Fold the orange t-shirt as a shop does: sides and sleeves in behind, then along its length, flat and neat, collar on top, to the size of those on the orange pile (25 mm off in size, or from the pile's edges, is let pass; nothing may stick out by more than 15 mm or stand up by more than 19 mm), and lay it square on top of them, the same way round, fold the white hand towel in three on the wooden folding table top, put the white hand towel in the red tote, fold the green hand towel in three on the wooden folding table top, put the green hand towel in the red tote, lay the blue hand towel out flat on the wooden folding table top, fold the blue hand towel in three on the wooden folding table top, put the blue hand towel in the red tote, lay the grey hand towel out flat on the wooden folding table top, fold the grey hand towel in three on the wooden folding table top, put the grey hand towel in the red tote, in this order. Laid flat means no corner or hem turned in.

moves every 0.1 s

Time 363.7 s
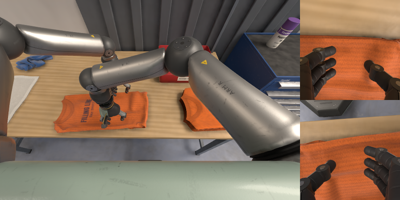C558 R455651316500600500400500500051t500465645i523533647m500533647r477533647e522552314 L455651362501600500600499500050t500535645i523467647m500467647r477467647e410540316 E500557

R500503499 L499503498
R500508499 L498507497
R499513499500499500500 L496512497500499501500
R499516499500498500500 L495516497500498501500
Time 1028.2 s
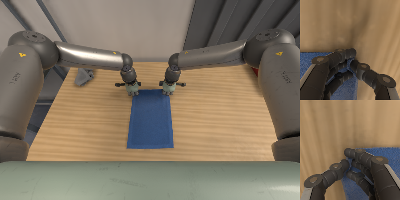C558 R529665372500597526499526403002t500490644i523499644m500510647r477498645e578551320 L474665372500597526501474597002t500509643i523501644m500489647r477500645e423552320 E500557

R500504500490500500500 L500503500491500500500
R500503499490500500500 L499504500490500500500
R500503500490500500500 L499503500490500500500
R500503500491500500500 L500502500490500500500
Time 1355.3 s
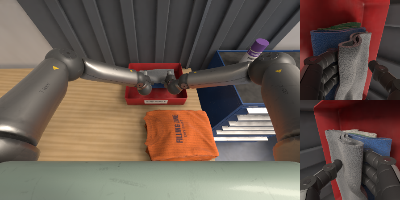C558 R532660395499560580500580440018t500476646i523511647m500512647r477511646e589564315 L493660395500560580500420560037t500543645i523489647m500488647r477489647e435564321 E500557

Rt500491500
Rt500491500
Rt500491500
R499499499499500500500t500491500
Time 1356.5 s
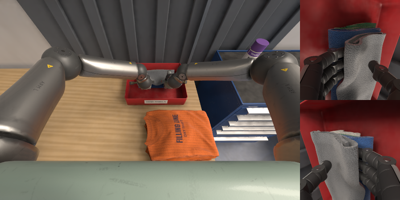C558 R532662390500576565501565424037t500457645i523512647m500512647r477511646e590563315 L493662390500576565499435576037t500543645i523489647m500488647r477489647e433563321 E500557

R500500491492500500500 L500500491492500500500
R499500491493500500500 L500500491494500500500
R499500492495500500500 L499500493496500500500
R499499494497500500500 L499500494497500500500
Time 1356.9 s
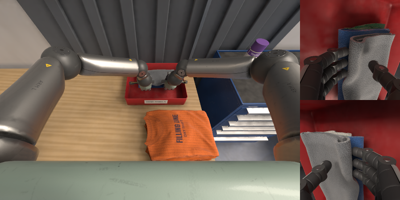C558 R532663387500583556500556417037t500457645i523512647m500512647r477511646e589562315 L493663387500582557500443582037t500543645i523489647m500488647r477489647e433563321 E500557

hold
hold
hold
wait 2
R500499496499500500500 L499499496498500500500
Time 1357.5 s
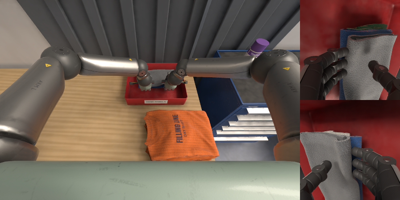C558 R532663386500584555500555416037t500457645i523512647m500512647r477511646e589562315 L493663386500583555500445583037t500543645i523489647m500488647r477489647e433563321 E500557

R500500493497500500500 L499499494497500500500
R500499491496500500500 L500499491495500500500
R500499489495500499500 L500499488494500500500
R500497488493500499500 L500496488493500500500
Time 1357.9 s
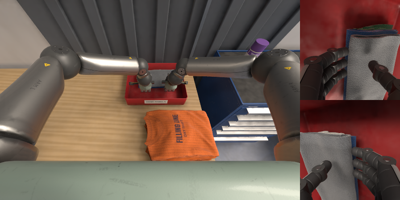C558 R532663382500587550501550413037t500457645i523512647m500512647r477511646e590562315 L493663382500587549500451587037t500543645i523489647m500488647r477489647e433562321 E500557

R499495489493500500500 L499494489493500500500
R499491493494500500500 L499491492494500500500
R500488496496500500500 L500489496496500500500
R500486498497500500500 L500487498497500500500
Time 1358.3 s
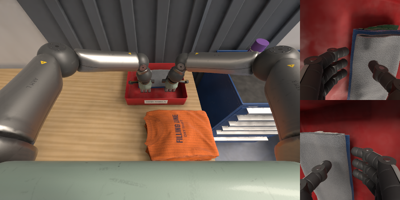C558 R532660379500591542501542409037t500457645i523512647m500512647r477511646e590559315 L493660379500591542500458591037t500543645i523489647m500488647r477489647e433560321 E500557

R500487498 L500487498
R499487499498500500500 L499486499498500500500
R500487500498500500500 L499487500498500500500
R499487502498500500500 L499487502498500500500
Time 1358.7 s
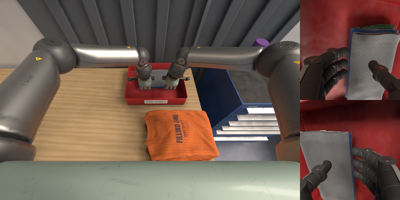C558 R532654379500592539501539408037t500457645i523512647m500512647r477511646e590556316 L493654379500592539500461592037t500543645i523489647m500488647r477489647e432557322 E500557

R499488502 L500488502
R499487503499500500500e495491502 L501487503499500500500
R500487503 L500487504
R500487504499500500500 L499487504499500500500
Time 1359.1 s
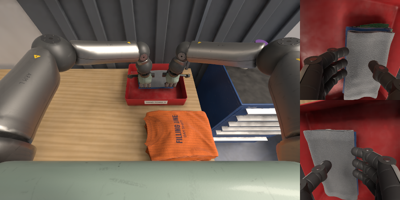C558 R532651381500593538500538407037t500457645i523512647m500512647r477511646e589554316 L493651381500593537500463593037t500543645i523489647m500488647r477489647e433555322 E500557

R500489503 L499489503
R499487503499500500500 L499487504499500500500
R499487503 L499488503
R499487503499500500500 L499487503499500500500
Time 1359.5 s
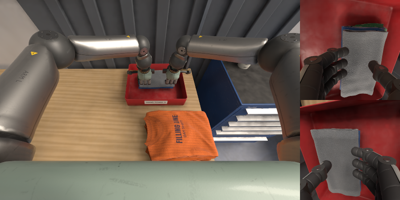C558 R532646383500593536501536407037t500457645i523512647m500512647r477511646e588551316 L493646383500594535500465594037t500543645i523489647m500488647r477489647e433552322 E500557

R500488503 L500488503
R500490502499500499500 L500490502499500500500
R500492501 L499493501
hold
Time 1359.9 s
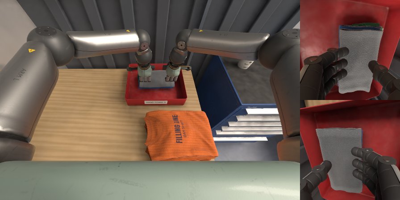C558 R532642384500594534501534406037t500457645i523512647m500512647r477511646e587549317 L493642384500594534500466594037t500543645i523489647m500488647r477489647e434550322 E500557

L499498499
hold
R500499499 L500499499
R500498498t500513500i500516500m500516500r500517500 L499498498t500487500i500483500m500484500r500483500
R503495494498500500500t500510500i500518500m500518500r500518500 L495495494499500500500t500490500i500482500m500482500
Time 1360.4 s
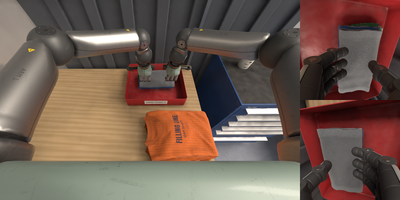C558 R532642384500594535501535406038t500459645i523515647m500515647r477514647e587549317 L493642384500594534500466594038t500541645i523486647m500485647r477485647e434550322 E500557

R507491489497500500500t500504500i500519500m500519500r500519500 L489490489498499500500t500496500i500481500m500481500r500481500
R510485484496501501500t500496500i500516500m500516500r500516500 L483485483496499500500t500504500i500484500m500484500r500484500
R513481479495500501500t500491500i500514500m500514500r500515500 L479481478495500500500t500509500i500486500m500486500r500485500
R515479477494500500500t500489500i500513500m500513500r500514500 L477480476494500500500t500511500i500487500m500487500r500486500
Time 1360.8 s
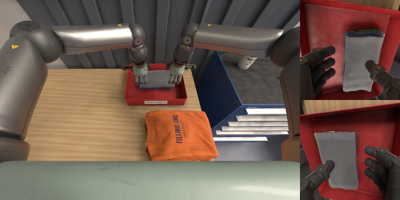C558 R537636378499596529500529404058t500461645i523536647m500537647r477536647e593546314 L486636378500596529499471596058t500539645i523464647m500463647r477464647e426546321 E500557

R515480476494500500500t500488500i500512500m500512500r500513500 L476480476494500500500t500512500i500487500m500488500r500488500e477483494
R515480477494500500500t500488500i500512500m500512500r500512500e512485493 L476481476494500500500t500512500i500488500m500488500r500488500e479478493
R515482477494500500500t500487500i500512500m500512500r500511500e511480492 L476482476494500500500t500512500i500488500m500488500r500488500e480476492
R516486475494500500500t500487500i500512500m500512500r500511500e512481491 L475488475494500500500t500513500i500489500m500488500r500488500e480476490
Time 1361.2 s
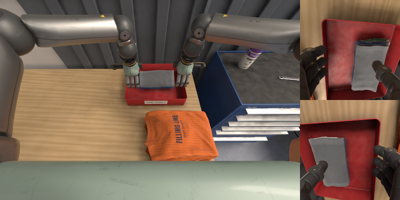C558 R543628368499598521500521402086t500448645i523551647m500551647r477552647e600539310 L476628368500598521499479598086t500552645i523449647m500448647r477448647e415537318 E500557

R517491472495500500500t500486500i500512500m500512500r500511500e513482489 L473493474495500500500t500514499i500489499m500489499r500489499e480478489
R517494472496500499500t500488500i500511500m500511500r500511500e514484488 L473496473496500500500t500512499i500489499m500489499r500489499e476486488
R517494472496500500500t500491500i500511499m500511499r500511499e513484488 L472496473496500500500t500509500i500488499m500489499r500489499e474493487
R517495472495500500500t500489500i500510499m500511499r500509500e515489487 L472496473495500500500t500513500i500489500m500489500r500489500
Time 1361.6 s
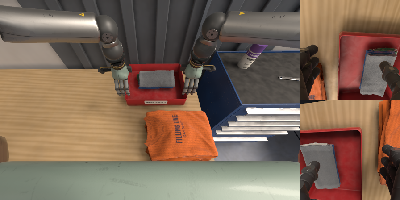C558 R551625356499599514500514401115t500434645i523566647m500566647r477565647e607531305 L464626357500599515499485599114t500566645i523435646m500434647r477434647e404530312 E500557

R517494472495500500500t500493501i500508500r500508500e517494486 L473496473495500500500t500508501i500494501m500492500r500492500
R517494472496500500500t500495500i500505500r500505500 L473496473496500500500i500496500
R518494472496500500500t500497499e514493486 L472496473496500500500t500503500i500498500e478489482
R517494472496500500500e512488485 L473496473496500500500e480488482
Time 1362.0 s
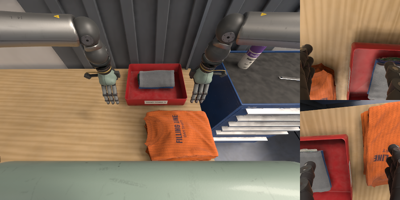C558 R557623346499600509500509400126t500427646i523574647m500574646r477574647e615528297 L454625346500600509499491600126t500574646i523427647m500426646r477426646e392527304 E500557

R517494472496500500500 L473495474496500500500e479495482
R517494472496500499500 L472496473495500500500
R516494474496500499500t500499500 L473496475496500500500
R514495479496500500500 L478497479497500500500
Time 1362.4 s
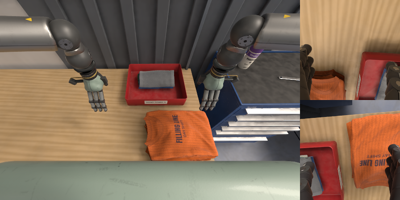C558 R565621334500600503500503400126t500425645i523574647m500574646r477574647e622526290 L442623336500600503499497600126t500576645i523426646m500426646r477426647e382527296 E500557

R510497484497500500500 L485498484497500500500
R505498491 L493498492
R502499497 L498499498
hold
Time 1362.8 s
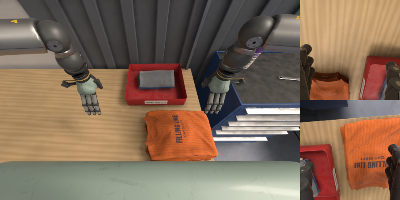C558 R568620329500600500500500400126t500424645i523574647m500574646r477574647e625527287 L436622330501600500499500600126t500576645i523426646m500426646r477426647e378527292 E500557

hold
hold
hold
hold
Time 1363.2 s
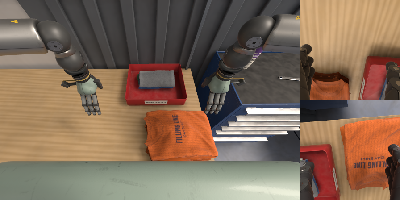C558 R569620329500600500500500400126t500424645i523574647m500574646r477574647e625527287 L436623330500600500499500600126t500576645i523426646m500426646r477426647e378527292 E500557

hold
hold
hold
hold
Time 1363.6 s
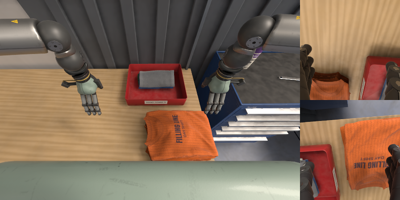C558 R569620329500600500500500400126t500424645i523574647m500574646r477574647e625527287 L436623330500600500499500600126t500576645i523426646m500426646r477426647e378527292 E500557

hold
hold
hold
hold
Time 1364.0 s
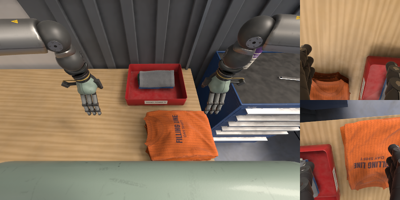C558 R569620329500600500500500400126t500424645i523574647m500574646r477574647e625527287 L436623330500600500499500600126t500576645i523426646m500426647r477426647e378527292 E500557

done
